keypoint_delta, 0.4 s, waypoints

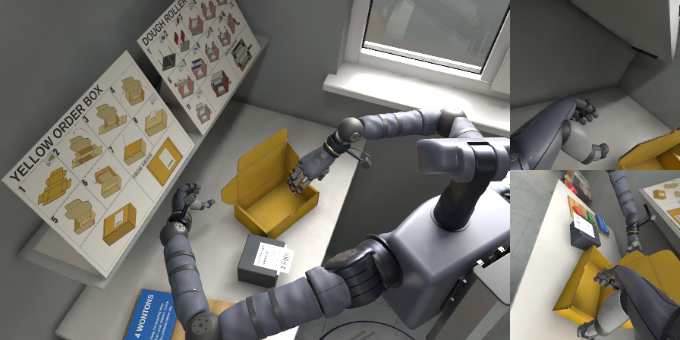R 166 1182 955, -17 97 14, -79 -5 -61, 85, tips 15 -3 124, 21 96 125, 4 97 126, -13 97 122, -27 95 107. L -153 1155 891, 62 51 60, 69 1 -73, 50, tips 15 -14 125, 21 -79 125, 4 -79 125, -13 -80 122, -28 -82 109. Base. Camera 1286, 0 76 65, 100 0 0

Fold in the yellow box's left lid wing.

R432538465497493522504505500t500500500i500500500m500500500r500500500l499503499 L499500499497501504503501497t500500500i500501500l500500500 B500500500
